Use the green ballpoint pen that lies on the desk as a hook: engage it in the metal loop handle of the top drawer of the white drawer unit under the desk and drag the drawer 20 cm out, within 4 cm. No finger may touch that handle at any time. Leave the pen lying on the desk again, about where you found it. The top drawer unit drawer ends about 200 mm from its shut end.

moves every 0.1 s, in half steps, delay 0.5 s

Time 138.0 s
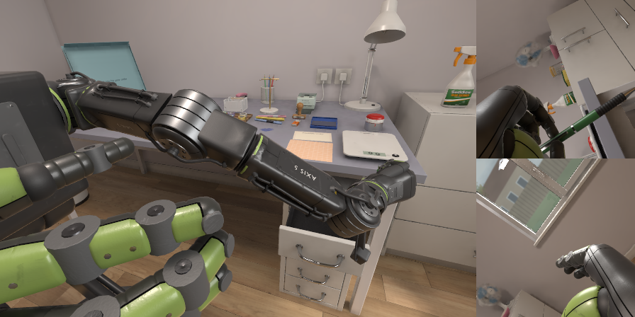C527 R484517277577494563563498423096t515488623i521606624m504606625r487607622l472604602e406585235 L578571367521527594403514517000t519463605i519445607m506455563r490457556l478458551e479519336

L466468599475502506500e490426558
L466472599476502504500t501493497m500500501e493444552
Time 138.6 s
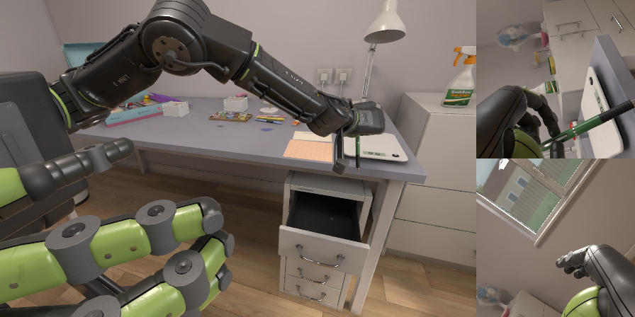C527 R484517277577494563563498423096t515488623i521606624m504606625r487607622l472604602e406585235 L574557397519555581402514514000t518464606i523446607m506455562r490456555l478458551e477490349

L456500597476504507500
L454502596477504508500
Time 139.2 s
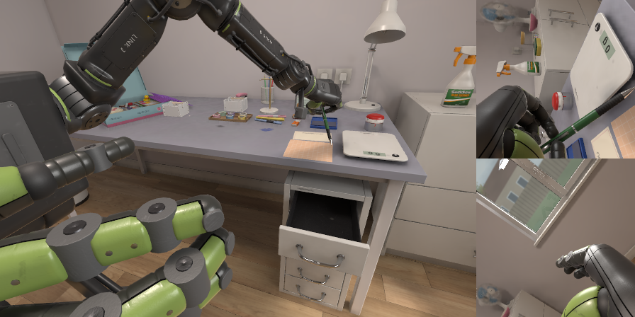C527 R484516277577494564564498423096t515488623i521606624m504606625r487607622l472604602e406585235 L561553429516575564401511512000t519464606i519445607m506455563r490456555l478458551e470474384

L462536592473504510500t501489495i501513491
L466542590472506508500t502486493i501514489
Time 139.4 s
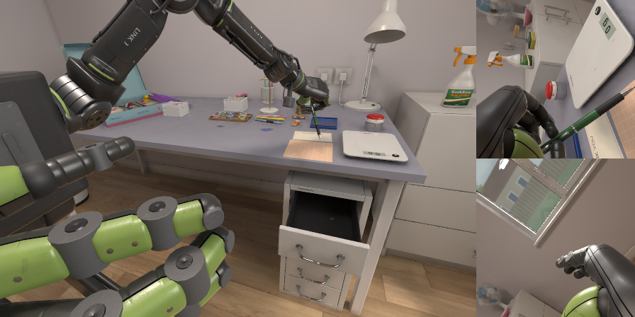C527 R484516277577494564564498423096t515488623i521606624m504606625r487607622l472604602e406585235 L556554439515581557401509513000t519464606i519445607m506455563r490456555l478458551e467473396

L473550583472506508500t501489495i501512491
L476558578470506510500t501485493i503515488
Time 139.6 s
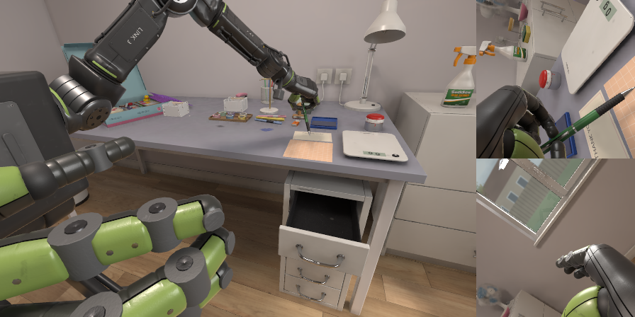C527 R484516277577494563563498423096t515488623i521606624m504606625r487607622l472604602e406585234 L551556449514587548401508514000t519464606i520445607m506455563r490457555l478458551e464475406

L481552561475504508500t501483491i504517486e515620550
L486542545480502506500t502480489i505519484e511618540
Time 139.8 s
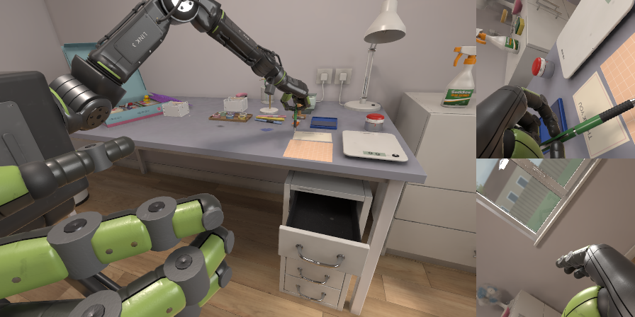C527 R484516277577494563563498423096t515488623i521606624m504606625r487607622l472604602e406585234 L547560459511591539401506515000t519464606i521445607m506455563r490457555l478458551e464480413

L494538523487502501500e503596523
L496544507e506566509
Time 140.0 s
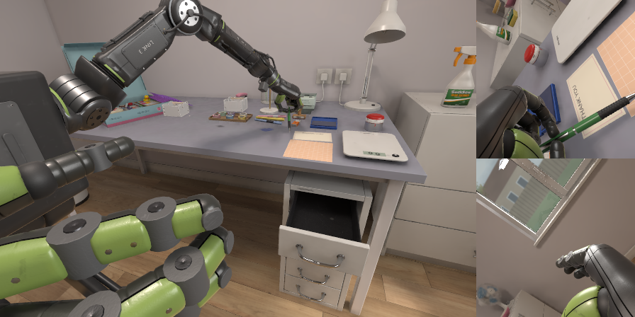C527 R484516277577494563563498423096t515488623i521606624m504606625r487607622l472604602e406585234 L544566469509596528402504517000t519464605i519445607m506455563r490457555l478458551e465490421

L499536499t502482489e506538500
L500520497t501486493i504516487m500500499r500499499e503522497
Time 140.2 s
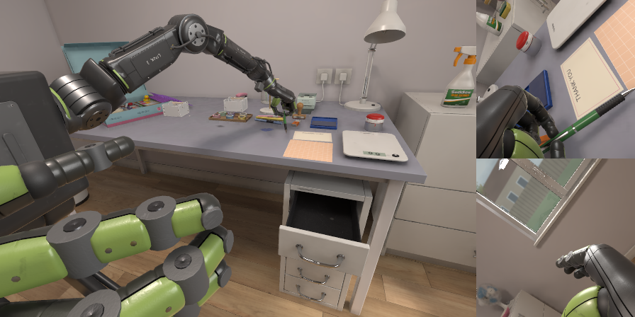C527 R484516277577494563563498423096t515488623i521606624m504606625r487607622l472604602e406585234 L541573477505598517402502518000t519463605i519445607m506455563r490457555l478458551e467503427

L499508499t500491496i503513491m500500498l500500499
Lt499494498i502510493
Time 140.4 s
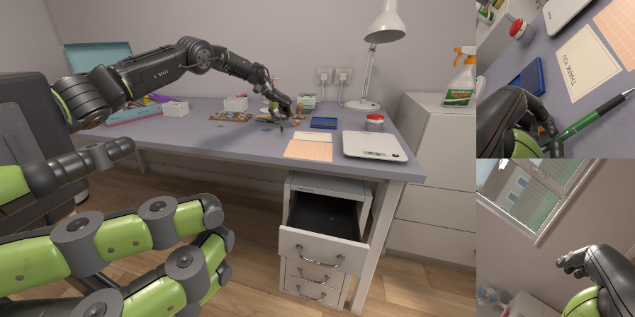C527 R484516277577494563563498423096t515488623i521606624m504606625r487607622l472604602e406585234 L541576480503599512402501519000t519463605i519445607m506455563r490457555l478458551e467509428

Lm500500499l501500500
Lt500493497m500500501r500500501
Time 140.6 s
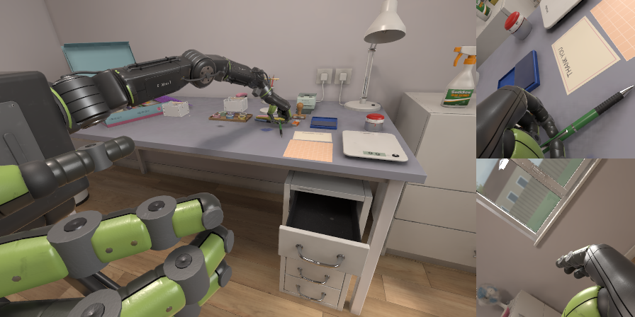C527 R484516277577494563563498423096t515488623i521606624m504606625r487607622l472604602e406585234 L540583481503600509402502519000t519463605i519445607m506455563r490457555l478458551e468518429

hold
hold
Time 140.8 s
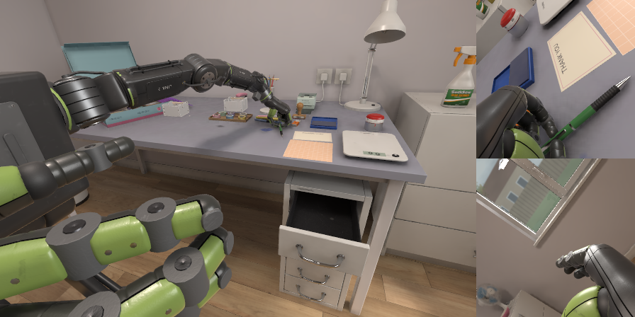C527 R484516277577494563563498423096t515488623i521606624m504606625r487607622l472604602e406585234 L540585481504600509402502519000t519463605i519445607m506455562r490457555l478458551e468519429

L499496496
L499496493
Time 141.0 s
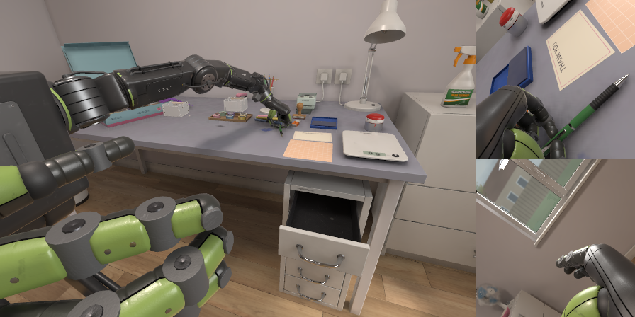C527 R484516277577494563563498423096t515488623i521606624m504606625r487607622l472604602e406585234 L540585481504599509402502519000t519464606i521445607m506455561r490456555l477458550e468519429

hold
hold
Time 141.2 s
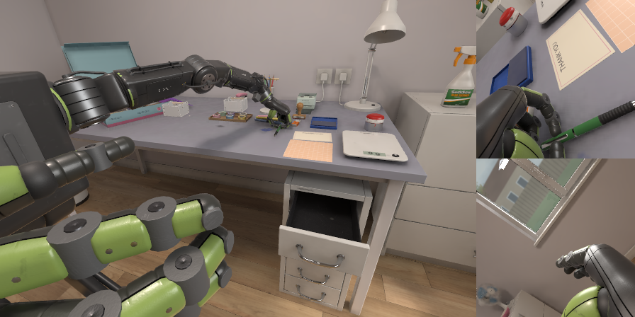C527 R484516277577494563563498423096t515488623i521606624m504606625r487607622l472604602e406585234 L540585481504599509402502519000t518464606i523445607m506455562r490456555l478458550e468519429

hold
Lt501495498i498507494
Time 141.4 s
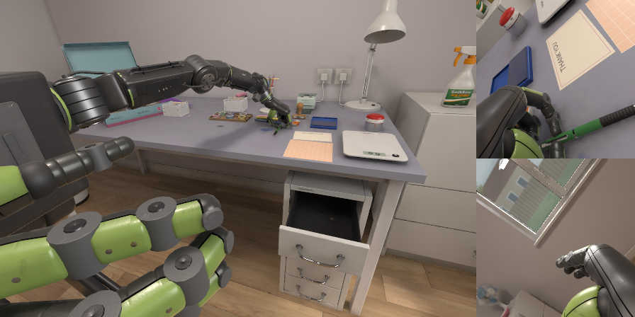C527 R484516277577494563563498423096t515488623i521606624m504606625r487607622l472604602e406585234 L540585481504599509402502519000t518464606i523445607m506455562r490456556l478458550e468519429

Lt500499500i499501500
Lt500502500i501498500
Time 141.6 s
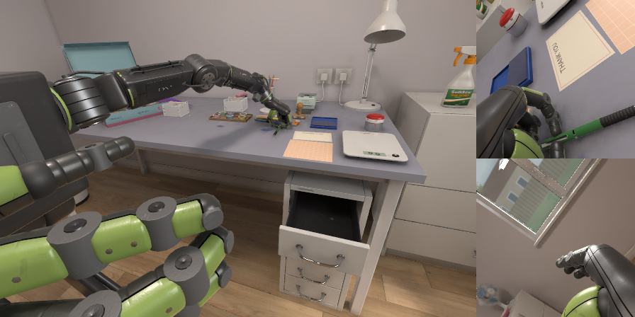C527 R484516277577494563563498423096t515488623i521606624m504606625r487607622l472604602e406585234 L540585480504599509402502519000t518464606i523445607m506455562r490456556l478458550e469518429

Lt500504501i502497500
Lt500507500i502491500m500501502r500501501l500501501
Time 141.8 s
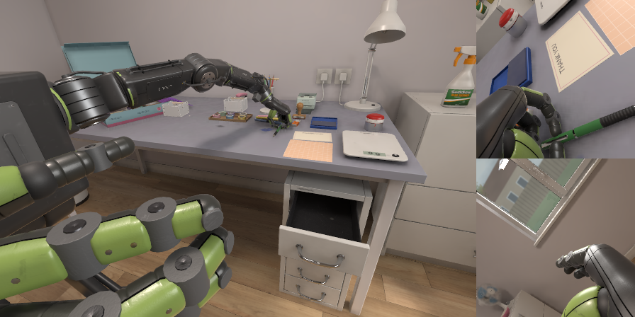C527 R484516277577494563563498423096t515488623i521606624m504606625r487607622l472604602e406585234 L540585480504599510402502519000t518464606i523445607m506455562r490456556l478458550e469518429

Lt500508501i498491500m500502506r500501502l501503503
Lt500504500i497493501m500502507r500501505l500501503
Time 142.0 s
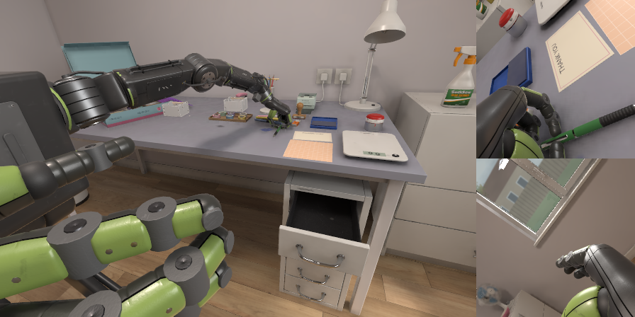C527 R484516277577494563563498423096t515488623i521606624m504606625r487607622l472604602e406585234 L540585481504599510402502519000t518464606i522445607m506455562r490456556l478458550e468518429

Li496498500m500501507r500503505l501501506
L497494497t499501499i497498500m500500506r500502506
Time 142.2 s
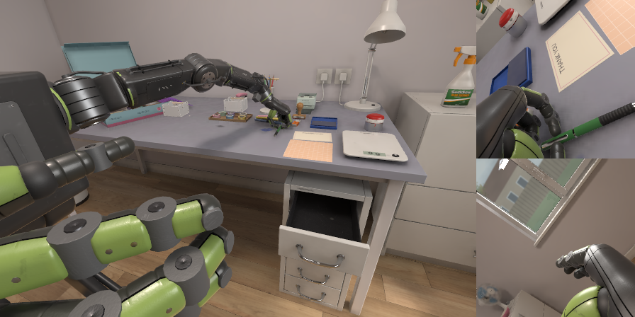C527 R484516277577494563563498423096t515488623i521606624m504606625r487607622l472604602e406585234 L540585481504599510402502519002t518466606i523443607m506455562r490456556l478458550e468518429

L497482497i497498500r500501505l500500503
L499468496503502500500t499509501i497491500l500500502
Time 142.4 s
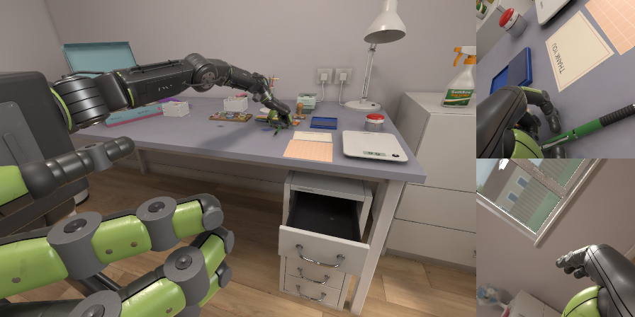C527 R484516277577494563563498423096t515488623i521606624m504606625r487607622l472604602e406585234 L540585481504599510402502519010t518471607i523437607m506456565r490457557l478459552e468518429

L496456493506502497500t498513502i497487501m500500501r500500502e510458482
L493444490509500492500e510432470
